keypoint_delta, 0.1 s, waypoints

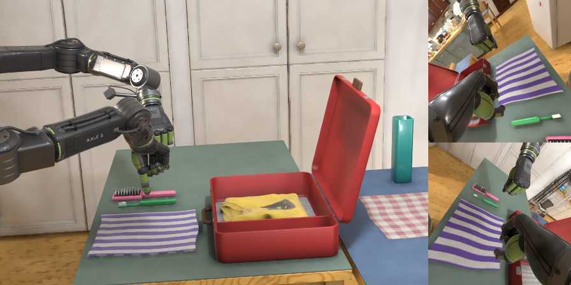R -183 523 1485, 0 100 1, 21 -1 98, 0, tips 7 24 124, 20 35 72, 5 36 72, -9 33 67, -20 33 63. L -187 523 1691, 1 100 0, -28 0 96, 0, tips 8 -26 123, 20 -35 72, 6 -36 72, -9 -33 67, -20 -34 63. Base. Camera 672, -1 28 96, 100 5 0

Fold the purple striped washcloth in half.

R506504494497499497503499505t508499501i501513536m500520542r498521541l497517534 L506504497497499503502499495t507504502i501488537m499479541r498478541l496483534 B500500500
